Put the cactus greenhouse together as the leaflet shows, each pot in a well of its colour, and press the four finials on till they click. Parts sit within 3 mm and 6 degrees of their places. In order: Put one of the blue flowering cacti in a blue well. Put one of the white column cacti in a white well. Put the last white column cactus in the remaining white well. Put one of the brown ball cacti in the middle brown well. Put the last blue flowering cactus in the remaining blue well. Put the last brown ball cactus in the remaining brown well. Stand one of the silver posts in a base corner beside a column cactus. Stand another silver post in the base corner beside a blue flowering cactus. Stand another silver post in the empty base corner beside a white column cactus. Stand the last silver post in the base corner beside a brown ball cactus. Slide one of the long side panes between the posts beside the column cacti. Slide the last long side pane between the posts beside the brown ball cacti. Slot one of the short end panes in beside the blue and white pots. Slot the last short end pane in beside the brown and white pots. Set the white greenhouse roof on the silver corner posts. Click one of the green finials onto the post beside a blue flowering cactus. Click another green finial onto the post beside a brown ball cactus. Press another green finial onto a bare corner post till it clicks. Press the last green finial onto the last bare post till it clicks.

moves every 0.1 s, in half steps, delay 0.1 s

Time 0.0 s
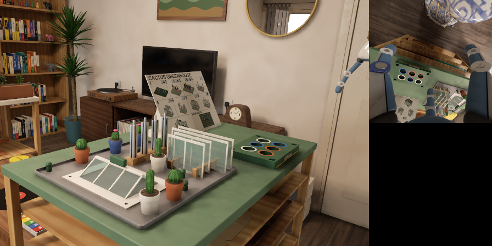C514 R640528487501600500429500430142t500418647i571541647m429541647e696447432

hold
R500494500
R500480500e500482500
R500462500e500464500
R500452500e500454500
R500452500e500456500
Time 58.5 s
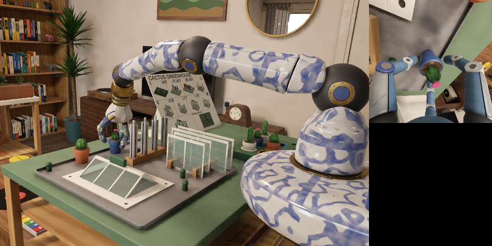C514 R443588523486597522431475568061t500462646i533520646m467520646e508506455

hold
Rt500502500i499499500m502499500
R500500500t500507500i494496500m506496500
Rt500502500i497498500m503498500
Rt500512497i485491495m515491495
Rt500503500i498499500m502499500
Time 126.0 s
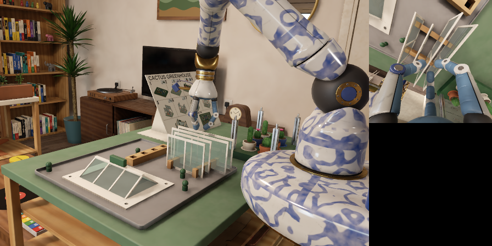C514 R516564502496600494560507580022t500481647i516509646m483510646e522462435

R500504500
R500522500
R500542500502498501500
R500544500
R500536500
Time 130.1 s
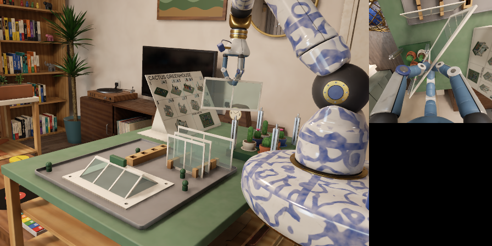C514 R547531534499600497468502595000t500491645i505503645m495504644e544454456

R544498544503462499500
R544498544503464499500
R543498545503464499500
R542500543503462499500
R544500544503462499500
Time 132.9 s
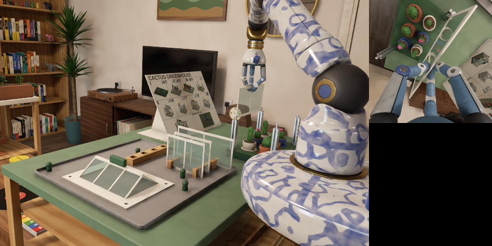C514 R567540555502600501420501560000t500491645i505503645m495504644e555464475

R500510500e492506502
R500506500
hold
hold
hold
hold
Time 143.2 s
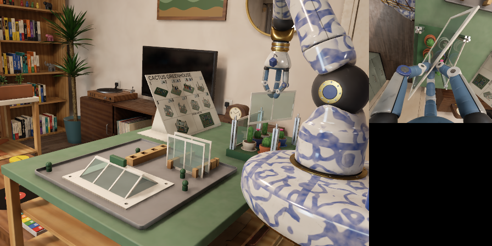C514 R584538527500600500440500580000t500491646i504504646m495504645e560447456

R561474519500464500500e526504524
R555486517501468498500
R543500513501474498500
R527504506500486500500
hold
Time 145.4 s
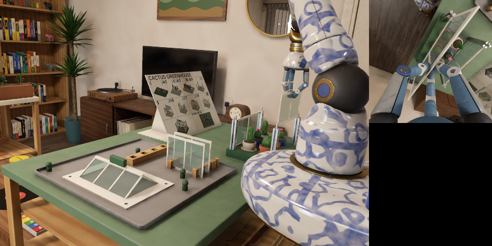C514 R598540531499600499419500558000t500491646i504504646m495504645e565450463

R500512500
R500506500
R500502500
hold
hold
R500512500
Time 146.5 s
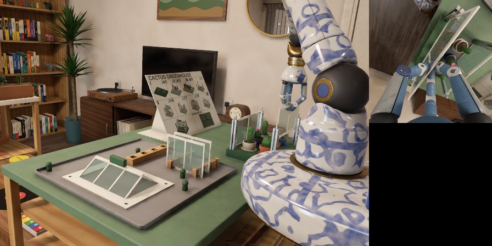C514 R598555531499600499419500558000t500491646i504504646m495504645e565454469

R502564501
R500552500
R501538498
R501526498
R500514500
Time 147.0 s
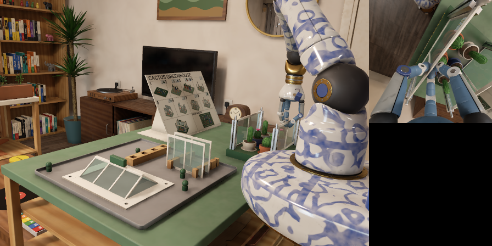C514 R598568531499600499419500558000t500491646i504504646m494504645e564459474

hold
R500500500
hold
Rt500521487i476485479m525485479
Rt500507496i491494494m509494494
Rt500499500i501500500m499500500
R500498500t500499500i501500500m499500500
Rt500499500i501501500m499501500
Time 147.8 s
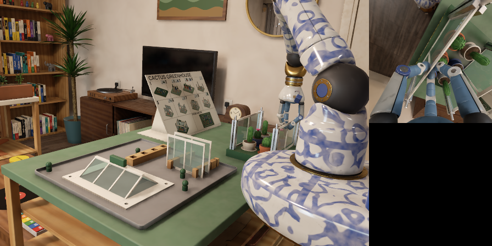C514 R598568531499600499419500558003t500489646i506505647m493505646e564459474

R500500500t500499499i501501499m499501499
Rt500495499i506503499m495502499
Rt500493500i507503500m494502500
R498486499m494502501
R497462498500502500500i505502501m495503501
R480456491500510500500
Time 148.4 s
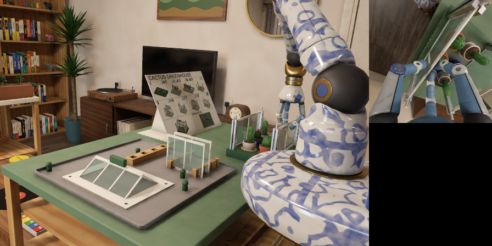C514 R598566531499600499419500558017t500482646i513509646m487508646e564458472

R453470478500524500500i503501500
R433488469498532499500
R426498465498536499500i501500500e453488462
R424502464499536502500e453490462
R424502464499536502500
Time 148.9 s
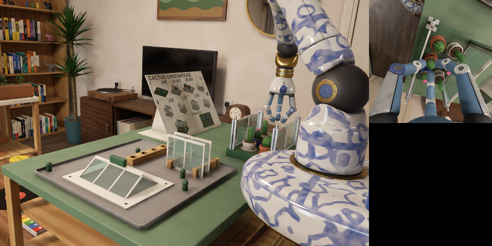C514 R584561524500600500436500576022t500481646i516510646m484510646e554453462

R426500465498536499500
R426500465498536499500
R426502465499536502500
R426502465499538502500
R426502465500538500500
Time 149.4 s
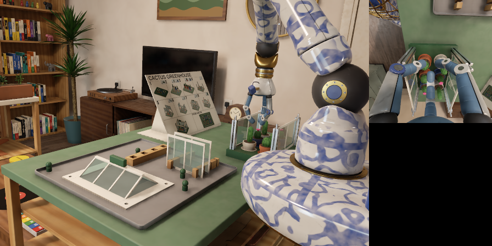C514 R564561515499600500465500594022t500481646i516510646m484510646e544451451

R424502464500536500500e460504457
R426500465497536501500e460508457
R426500465497536501500e464508459
R426502465499536502500e467508456
R426502465500536500500
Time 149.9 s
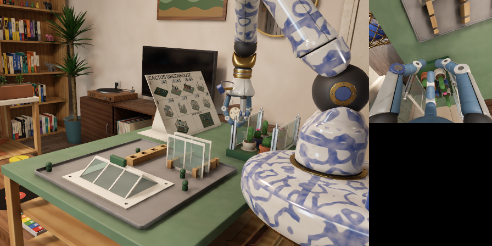C514 R542562505500600500501500600022t500481646i516510646m484510646e534452438

R426502465500536500500
R426502465499536502500
R426502465499536502500
R426500465500536500500
R424500464500538500500
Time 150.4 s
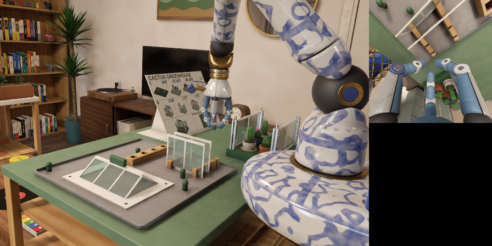C514 R522562495500600500535500594022t500481646i516510646m484510646e526456426

R425502462499538502500e467524456
R434506467499534502500
R444514473500528500500
R462514483500518500500
R482506492499508502500
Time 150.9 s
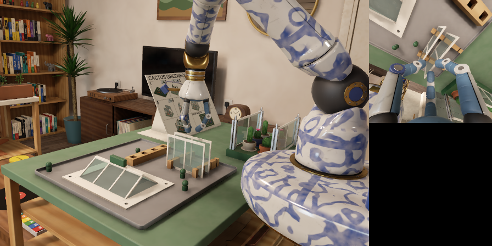C514 R507564488501600500558499581022t500481646i516510646m484510646e519463418

R497500498
hold
hold
R500500500
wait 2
R500524500
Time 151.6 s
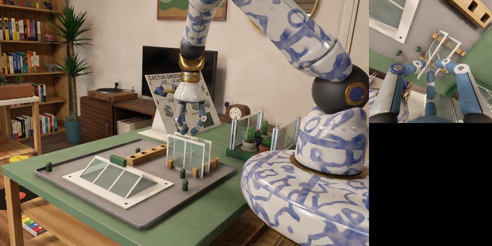C514 R505565487500600500560500580022t500481646i516510646m484510646e519462418

R498546499503500499500
R499548502
R500534500
R501518498
R500506500
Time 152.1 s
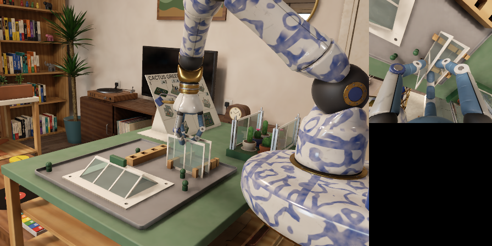C514 R505574487501600501560499580022t500481646i516510646m484510646e516466420

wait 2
R500500500t500502500i498499500m501499500
Rt500504500i496498500m503498500
Ri496497500
Rt500504500i496497500m503498500
Rt500504500i496497500m503498500
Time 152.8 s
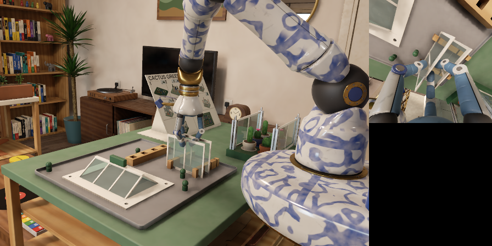C514 R505574487500600501560499580015t500485646i513507647m487508646e516467420

R500500500t500504500i495498500m503498500
Rt500504500i495498500m504498500
Rt500504500i495497499m504498500
Rt500499500i495496499m504498500
R500496500t500501499i498498498m501499499
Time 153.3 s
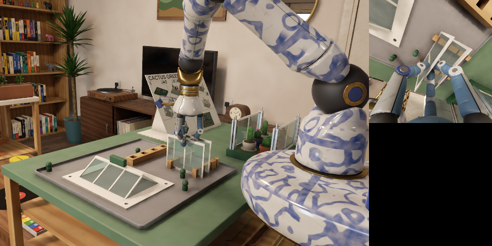C514 R505574487500600501560499580005t500489647i508505647m491506647e516467420

R502478501t500512493i486491490m513492491
R502452501t500523486i474485478m524485479e513484485
R500428500t500528481i468481469m531482471
R501412498i469481470
R500398500m529482473
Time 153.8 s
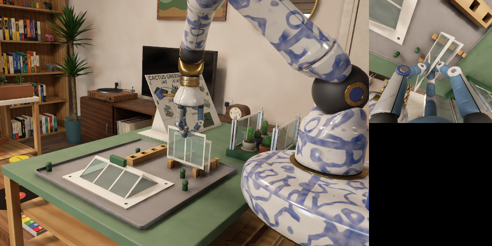C514 R505563487500600501560499580000t500491645i504504645m494504644e521461416

R503392502e534466480
R511394509
R523400520
R546424540
R569452557
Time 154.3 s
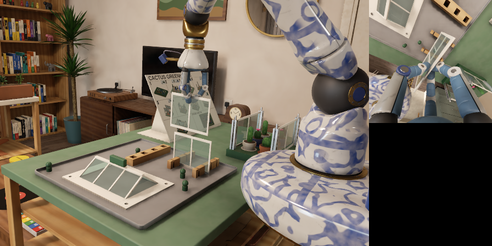C514 R509536490500600501560499580000t500492645i504504645m494504644e530452415

R579476568
R583490573e506500559
R586498572
R585500569
R585500569
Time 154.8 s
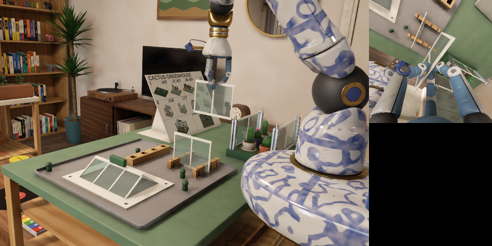C514 R530532508500600500560500580000t500492645i504504645m494504644e534451431

R584500571
R584500571e512516571
R584500571e514520572
R585498569e519520575
R587498570
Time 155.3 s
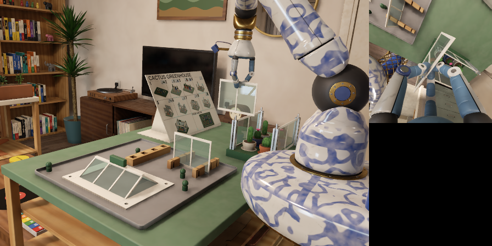C514 R552532527500600500560500580000t500492645i504504645m494504644e538455450

R584500571
R584500571
R585500569
R585498569
R583498568500498500500
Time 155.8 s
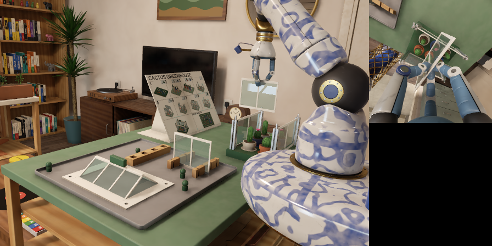C514 R575532545500600500560500580000t500492645i504504645m494504644e550463471

R584500571e564550573
R584500571e572556571
R580502566
R564512553
R545520537
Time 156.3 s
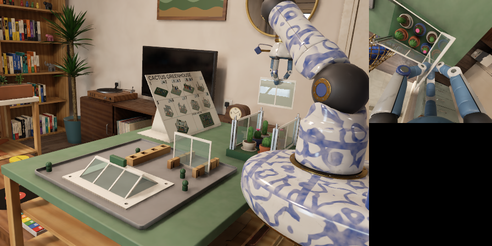C514 R599533564500600499559501581000t500492645i504504645m494504644e570477489

R520514521
R505504507
hold
hold
hold
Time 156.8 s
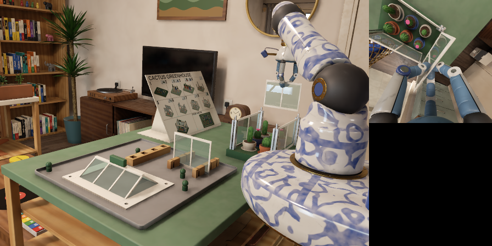C514 R601535567500600500559500581000t500492645i504504645m494504644e574480491

hold
hold
R500508500503500499500
R497516501503498499500
R497518501
R500518500
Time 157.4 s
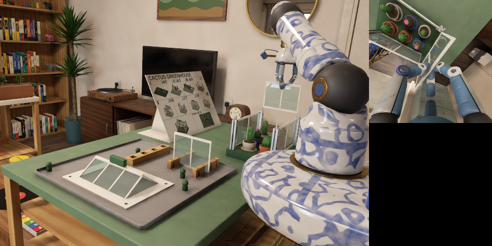C514 R601538567500600501558499581000t500492645i504504645m494504644e572479491

R500512500
hold
hold
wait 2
R500504500
R500510500
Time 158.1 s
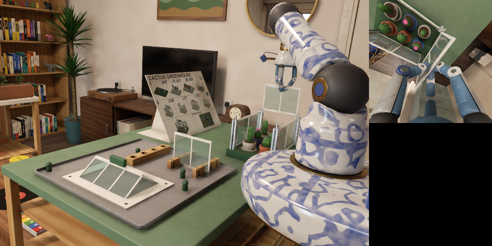C514 R601539567500600501558499581000t500492645i504504645m494504644e571480491

R500512500
R500512500
hold
R501502498
hold
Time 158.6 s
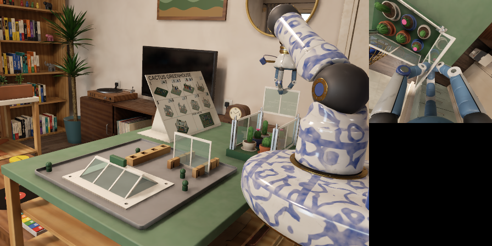C514 R601542567500600501558499581000t500492645i504504645m494504644e571480491

hold
hold
R500512500
R500528500
R500546500
R500558500
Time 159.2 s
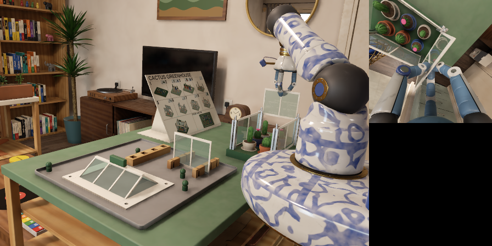C514 R601546567500600501558499581000t500492645i504504645m494504644e570482492

R500568500e486526508
R500570500e485528510
R501566498
R501554498
R501540498
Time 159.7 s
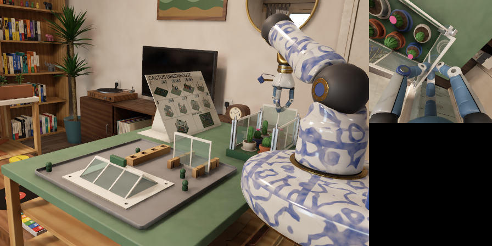C514 R601564567500600501558499581000t500492645i504504645m494504644e567488494

R500526500
R500514500
hold
hold
hold
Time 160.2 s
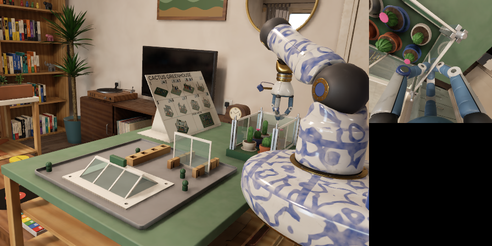C514 R601569567500600501558499581000t500491645i504504645m494504644e567489494

hold
Rt500514492i483489487m516490488
R500498500t500501500i499500500m501500500
Rt500499500i501500500m499500500
Rt500499500i501500500m499500500
Rt500499499i501500499m499500499
Rt500498499i502501499m498501499
Rt500497500i504501500m498500500
R500482500t500494500i508503500m495502501
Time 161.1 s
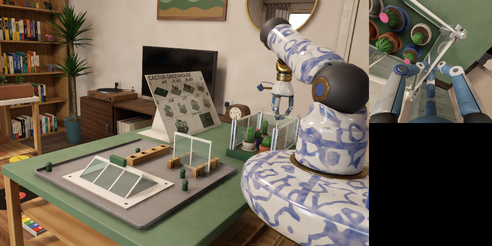C514 R601568567500600501558499581007t500487645i508507645m491506644e567489494

R500458500t500495501i508503501m494503502
R488442489t500496501
R469438473m496502501
R444452457
R427476442i501500500e428452449
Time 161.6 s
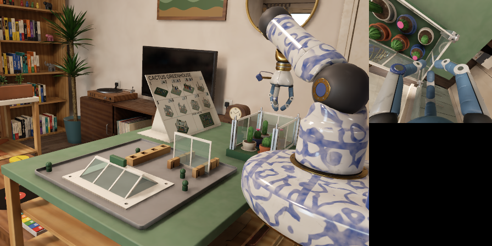C514 R595556562500600502558499581020t500482647i515509646m484509646e561479488

R418492435e423456442
R414498433e429458439
R413500430e437460437
R413500430497502501500e441466434
R413500430e448470434
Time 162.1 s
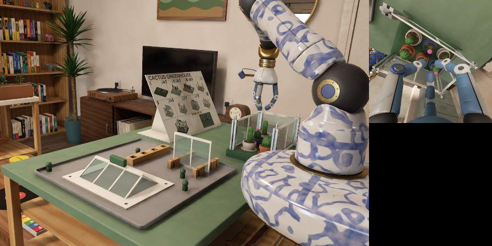C514 R573555544500600502559499581021t500481647i516509646m484510647e543468471

R414500433e454472432
R414500433e456476431
R415500431
R415500431
R415502431
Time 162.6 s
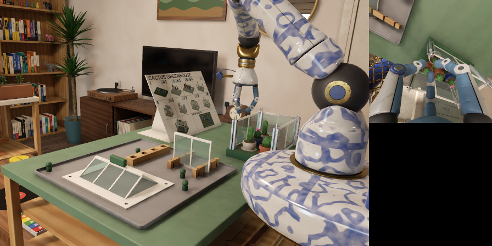C514 R550555526500600502559499581021t500481647i516509646m484510647e532461452

R414506433e471490433
R414510433e472496436
R417514432497502501500e475500440
R417518432e475502442
R419520433e476506445
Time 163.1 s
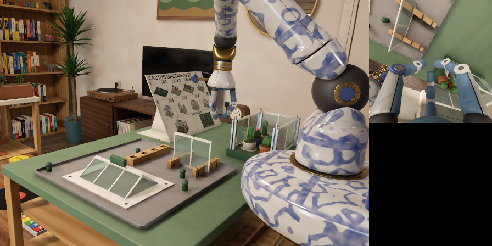C514 R528558508500600501560499580021t500481647i516509646m484510647e525459435

R419522433
R429524443
R444528457
R466522474
R486510488
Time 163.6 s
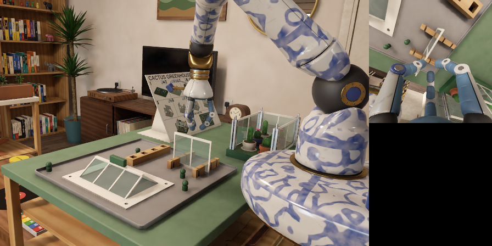C514 R511564495500600501560499580021t500481647i516509646m484510647e520462424

R499502497
hold
hold
R500502500
R500522500
R499544502
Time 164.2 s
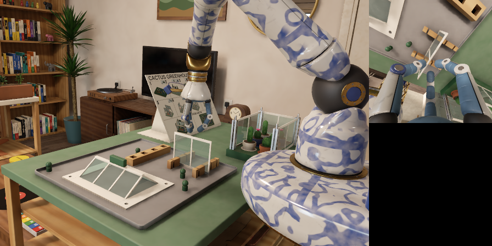C514 R511565495500600500560500580021t500481647i516509646m484510647e520462425

R497546501
R500536500
R500518500500500500500
R500506500
hold
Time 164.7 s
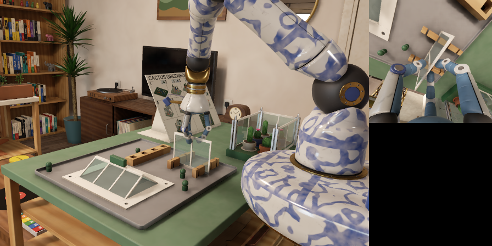C514 R511574495500600500560500580021t500481647i516509646m484510647e517466427

hold
R500500500t500503500i499499501m502498500
R500502500t500505500i497498501m504497500
Rt500505500i496498500
Rt500505500i495497500m505498500
Rt500505500i495497500m505498500
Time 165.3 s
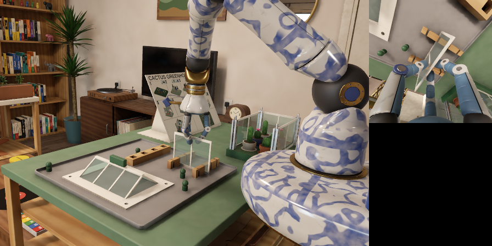C514 R511575495500600500560500580013t500486647i513508647m487507647e517466428

Rt500505500i495497500m505498500
Ri495497500m505497500
Rt500500499i494496499m500499499
Rt500502499i497498499m502498499
R500496500t500514493i486491490m514491490
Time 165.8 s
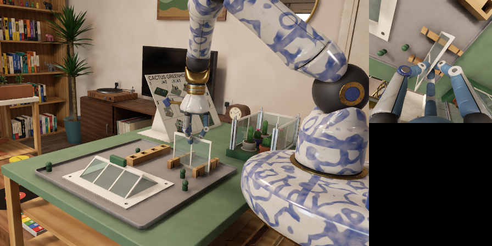C514 R511574495500600500560500580005t500489647i508505648m491506647e517466428

R500478500t500525485i475485478m526484479e503494490
R503456502t500530479i468480469m532480470e511484485
R524442511i470480470e523474492
R545438521e530468503
R567442529i469481470e533468514
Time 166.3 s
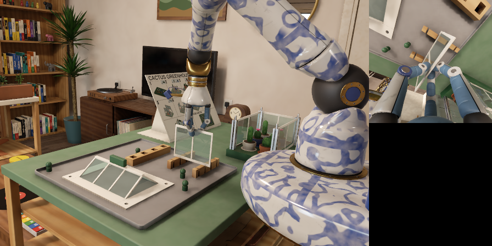C514 R515563497500600500560500580000t500492646i505505646m495505645e521461426

R579446536
R584448539
R586448540t500527481
R586448540
R585450537
